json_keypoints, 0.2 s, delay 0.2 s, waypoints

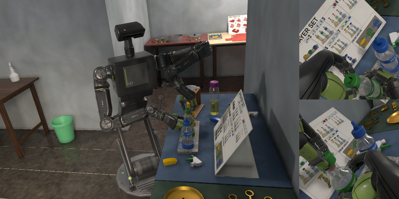R 475 160 910, 22 91 -34, 97 -24 1, 47, tips 15 14 124, 24 76 125, 6 76 125, -10 43 56, -22 42 51. L 475 167 989, 0 0 -100, -85 -53 0, 27, tips 15 -25 124, 24 -67 125, 6 -68 125, -11 -43 56, -22 -42 51. Base. Camera 1596 -424 1642, -87 29 -41, 36 93 -11
{"right": {"points": [447.6, 50.9, 951.5, 442.0, 168.3, 910.0, 507.2, 152.4, 910.6], "thumb": [15.1, 13.6, 124.4], "index": [23.6, 75.6, 125.5], "middle": [5.9, 75.6, 125.5], "ring": [-10.1, 43.1, 56.0], "little": [-22.1, 42.0, 51.0]}, "left": {"points": [475.5, 167.3, 1108.8, 455.2, 154.5, 988.9, 495.3, 179.3, 988.7], "thumb": [14.8, -25.1, 123.9], "index": [24.2, -66.6, 125.4], "middle": [6.1, -67.8, 124.9], "ring": [-10.5, -43.1, 56.2], "little": [-22.1, -41.9, 51.2]}, "base": [0.0, 0.0, 0.000]}

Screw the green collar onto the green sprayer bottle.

{"right": {"points": [447.6, 51.0, 951.2, 449.3, 166.5, 909.8, 499.7, 154.3, 910.2], "thumb": [16.3, 37.5, 120.4], "index": [22.3, 64.2, 123.5], "middle": [5.6, 64.5, 123.0], "ring": [-10.3, 43.3, 55.8], "little": [-21.4, 41.3, 50.7]}, "left": {"points": [475.7, 166.4, 1108.6, 461.2, 158.9, 988.7, 489.1, 175.1, 988.6], "thumb": [17.7, -52.1, 114.8], "index": [21.9, -52.7, 121.4], "middle": [5.6, -54.9, 120.4], "ring": [-9.8, -42.5, 55.7], "little": [-21.4, -40.9, 51.1]}, "base": [0.1, 0.2, 0.000]}
